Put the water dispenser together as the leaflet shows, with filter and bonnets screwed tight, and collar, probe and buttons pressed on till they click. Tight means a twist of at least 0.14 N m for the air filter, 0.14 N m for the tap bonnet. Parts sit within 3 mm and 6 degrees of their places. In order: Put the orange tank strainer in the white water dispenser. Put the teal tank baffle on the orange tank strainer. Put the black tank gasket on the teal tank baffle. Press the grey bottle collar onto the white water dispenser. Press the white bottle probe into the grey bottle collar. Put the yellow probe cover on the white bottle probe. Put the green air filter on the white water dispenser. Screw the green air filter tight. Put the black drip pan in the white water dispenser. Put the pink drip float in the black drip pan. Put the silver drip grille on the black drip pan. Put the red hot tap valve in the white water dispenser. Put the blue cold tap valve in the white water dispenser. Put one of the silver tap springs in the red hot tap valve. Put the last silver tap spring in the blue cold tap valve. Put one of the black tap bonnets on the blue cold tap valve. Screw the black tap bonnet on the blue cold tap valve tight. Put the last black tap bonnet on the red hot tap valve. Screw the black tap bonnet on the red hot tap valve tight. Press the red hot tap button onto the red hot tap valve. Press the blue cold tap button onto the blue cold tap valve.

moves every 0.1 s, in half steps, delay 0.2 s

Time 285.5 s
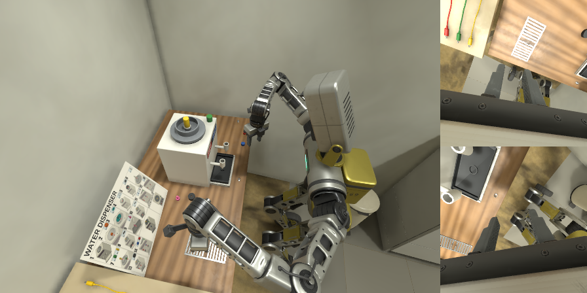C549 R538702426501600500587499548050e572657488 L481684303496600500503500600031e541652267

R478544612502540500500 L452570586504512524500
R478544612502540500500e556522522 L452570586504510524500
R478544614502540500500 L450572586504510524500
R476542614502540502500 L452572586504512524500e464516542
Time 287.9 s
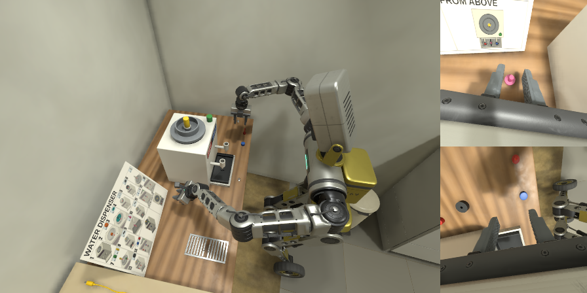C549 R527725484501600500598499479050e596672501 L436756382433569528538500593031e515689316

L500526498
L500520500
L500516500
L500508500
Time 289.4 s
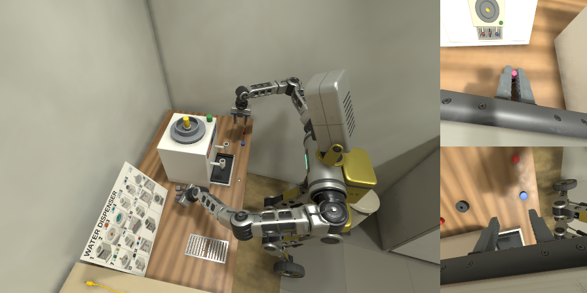C549 R527725484501600500598499479050e596672501 L436763382433569528538500593008e516694318

L570442494498510496500
L592440498496512494500
L604448510496512492500e504452450
L608456520498510492500e502458474
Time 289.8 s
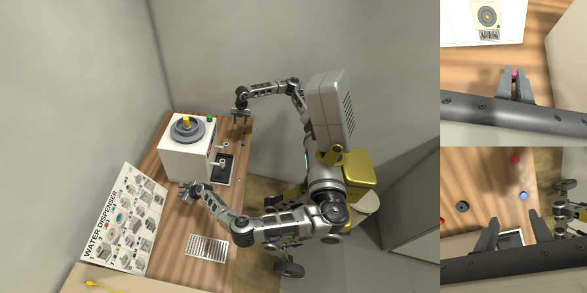C549 R527725484501600500598499479050e596672501 L444753382434569529541500591008e516686309

L608462528496508492500
L608466534496508494500
L610472542498506496500
L608476548500504498500
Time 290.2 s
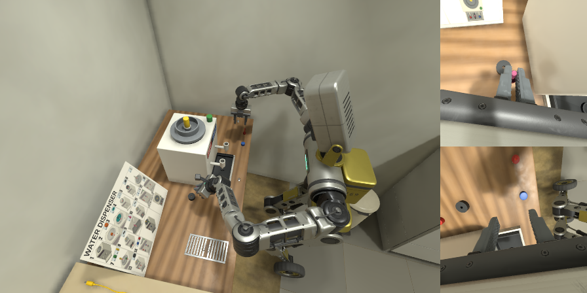C549 R527725484501600500598499479050e596672501 L467742385440573533548500588008e516677302

L604482552
L602488558
L598494564500498500500
L590502572500496502500
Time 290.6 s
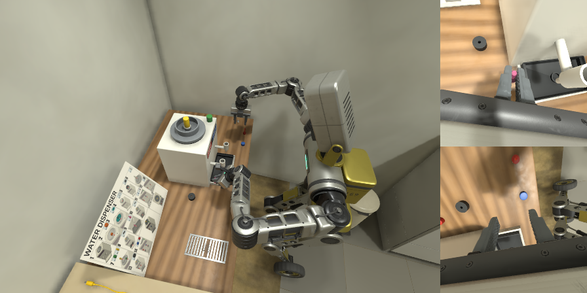C549 R527725484501600500598499479050e596672501 L491737395443575534551500586008e515675308

L578514580502494502500
L546532586502492504500
L510550586504492506500
L468562572504490506500
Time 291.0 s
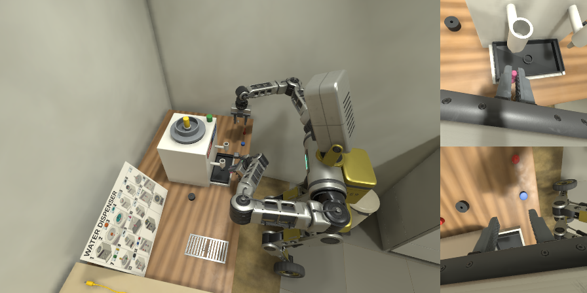C549 R527725484501600500598499479050e596672501 L511737411441574532548500588008e515678330

L436564552504490506500
L428554530504492506500
L440538514502494504500
L464520504
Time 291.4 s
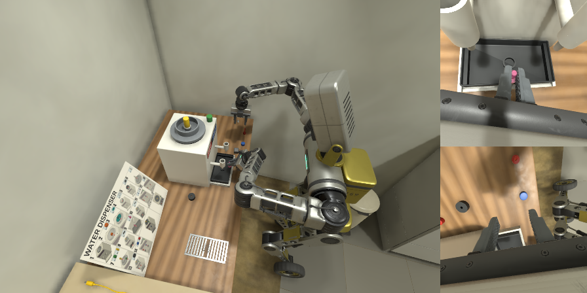C549 R527725484501600500598499479050e596672501 L506750427435570529541500591008e521687346

L488506498500500502500
hold
L498500498
hold
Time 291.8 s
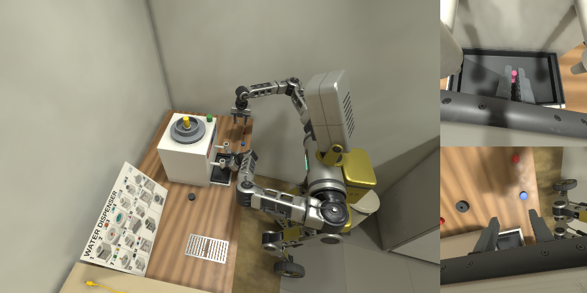C549 R527725484501600500598499479050e596672501 L498755429433569528538500592008e522691348

hold
L498502500
L498506500500500498500
L498510500
L498512500
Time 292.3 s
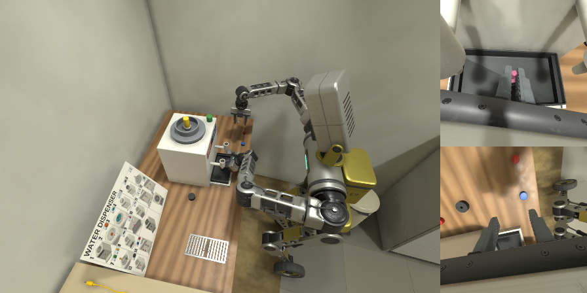C549 R527725484501600500598499479050e596672501 L498755429433568528538500592008e522691348

L500512500
L500510502
L500510500500500498500
L500512500
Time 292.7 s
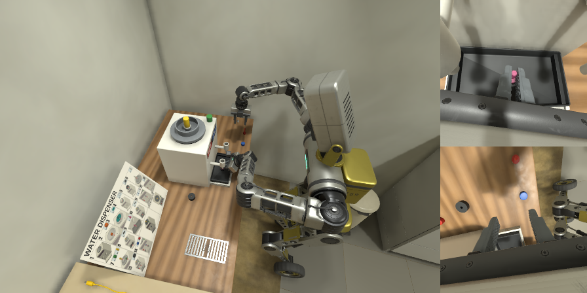C549 R527725484501600500598499479050e596672501 L497758429433569528538500592008e522692348

L500510500
hold
L500500500500500500500
hold
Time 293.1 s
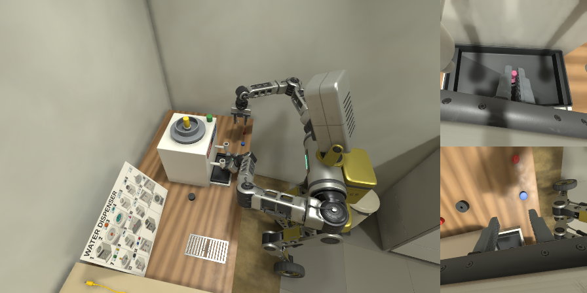C549 R527725484501600500598499479050e596672501 L497759429433569528538500592008e522693348

hold
hold
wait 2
L500502500500500500514
L500502498500500498512
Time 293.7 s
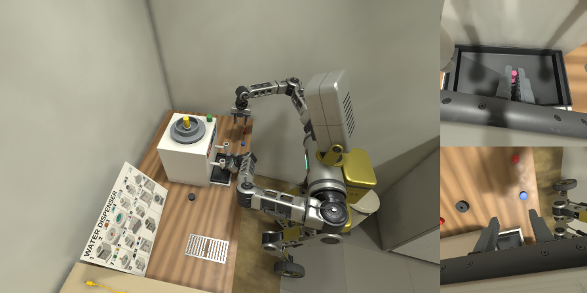C549 R527725484501600500598499479050e596672501 L497759429433569528538500592008e522693348

hold
L500498500
hold
hold
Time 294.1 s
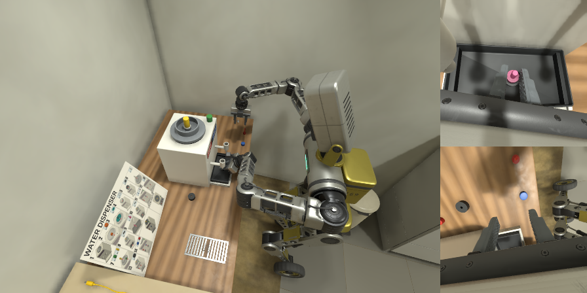C549 R527725484501600500598499479050e596672501 L497759429434570528538499592020e522693348

hold
L510490496
L522478490
L536468480498494500500
L546464464498486500500
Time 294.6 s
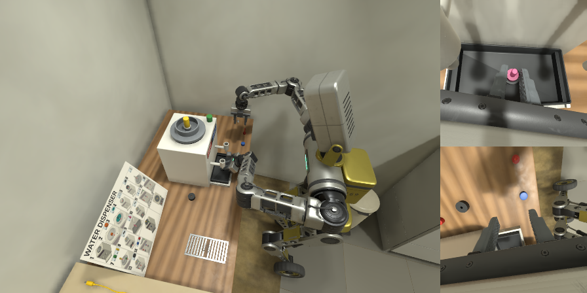C549 R527725484501600500598499479050e596672501 L499757428434570528538499592020e522692348

L540470432498472500500
L524480400498456498529
L504488384500450498500
L488494378500448498500e484484456
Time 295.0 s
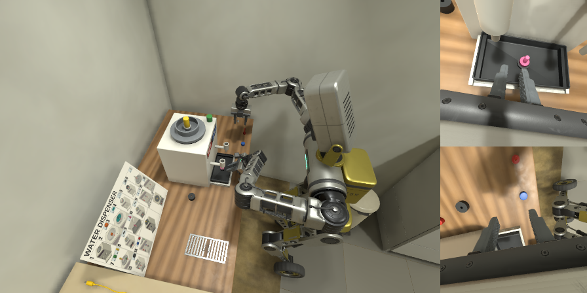C549 R527725484501600500598499479050e596672501 L508751417431570517524500597021e520689345

L476498378498446498500e484462460
L470498380498446498500e486470454
L466498382500446498500e488486442
L462500382500446496500e490480440
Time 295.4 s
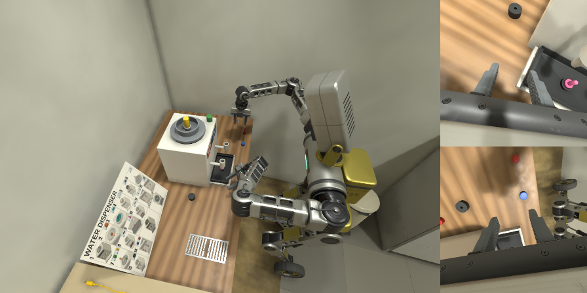C549 R527725484501600500598499479050e596672501 L505749391431571489485500599049e517685336

L462504384500448496500e492478436
L460504388500448498500e496490430
L460504390500448498500e500500428
L460506390500448498500
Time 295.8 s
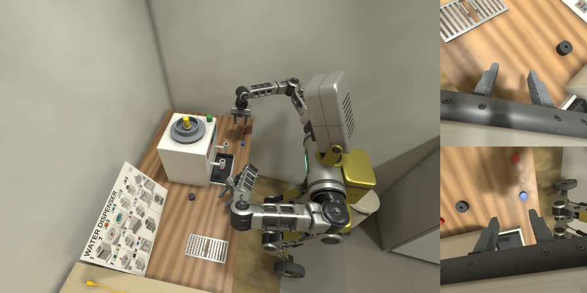C549 R527725484501600500598499479050e596673501 L497749365442573464447500585049e515680322

L458510392500448500500
L458510394502448500500
L460516396502450498500
L460520398502450498500
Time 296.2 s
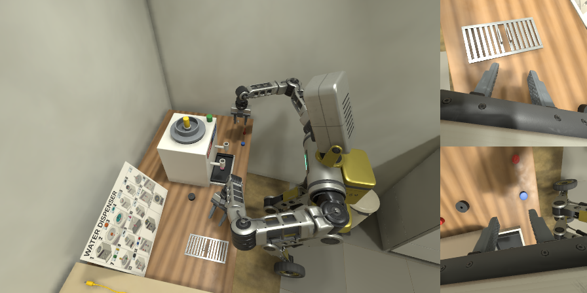C549 R527725484501600500598499479050e596673501 L487751340461574444418501558049e515681307

L468524414500458500500
L478526438500468500500
L488518466500482500500
hold
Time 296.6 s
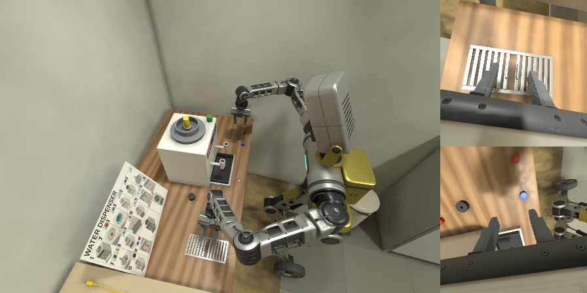C549 R527725484501600500598499479050e596673501 L480756320483575436403501526049e518684297

hold
hold
hold
Re500488500 L500512502502500502500
L500524502
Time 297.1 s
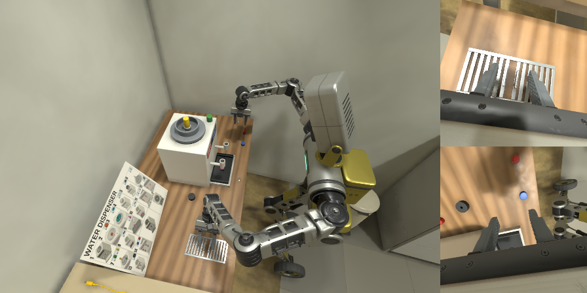C549 R527725484501600500598499479050e596673501 L479757317487575435402501521049e518685296

L500528502
L500526502
L500520500
L502516500
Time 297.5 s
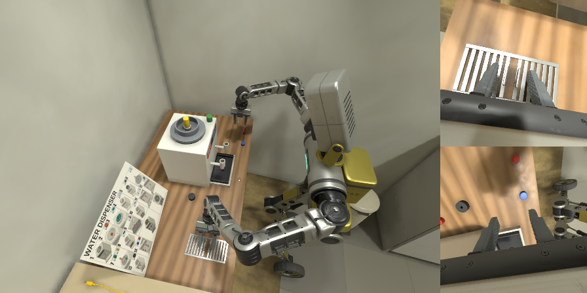C549 R527725484501600500598499479050e596672501 L479761318486575435402500521049e518686298

L500508500
hold
L500500500
L500500500500500500460
